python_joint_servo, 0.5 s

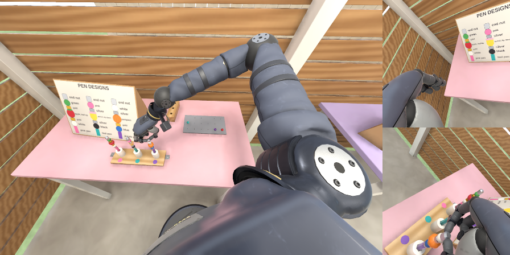R joints 103 40 -118 113 94 -31 -4, 460 -57 158, -1 0 -100, 30 95 0, 1, tips 13 36 106, 19 58 108, 7 45 63, -10 43 56, -22 42 50. L joints 100 76 -58 116 87 -98 38, 445 353 441, 0 0 -100, -100 0 0, 96, tips 15 12 123, 21 -106 124, 4 -106 125, -13 -107 122, -28 -104 102. Torso joints 721. Base. Head -34 52. Camera 113 -42 626, 51 -35 -79, -56 -83 0
right.servo_j([1.789, 0.705, -2.064, 1.979, 1.640, -0.541, -0.070])
right.gripper.move(0.001)
right.move_thumb(0.013, 0.036, 0.106)
right.move_index(0.019, 0.058, 0.108)
right.move_middle(0.007, 0.045, 0.063)
right.move_ring(-0.010, 0.043, 0.056)
right.move_little(-0.022, 0.042, 0.050)
left.servo_j([1.753, 1.327, -1.014, 2.022, 1.520, -1.713, 0.662])
left.gripper.move(0.096)
left.move_thumb(0.015, 0.012, 0.123)
left.move_index(0.021, -0.106, 0.124)
left.move_middle(0.004, -0.106, 0.125)
left.move_ring(-0.013, -0.107, 0.122)
left.move_little(-0.028, -0.104, 0.102)
torso.move(0.721)
base.move(0.000, 0.000, 0.000)
head.move(-0.595, 0.904)

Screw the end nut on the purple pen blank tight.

right.servo_j([1.808, 0.698, -2.085, 2.084, 1.165, -0.603, 0.631])
right.gripper.move(0.000)
right.move_thumb(0.023, 0.059, 0.090)
right.move_index(0.023, 0.036, 0.091)
right.move_middle(0.007, 0.045, 0.062)
right.move_little(-0.021, 0.041, 0.051)
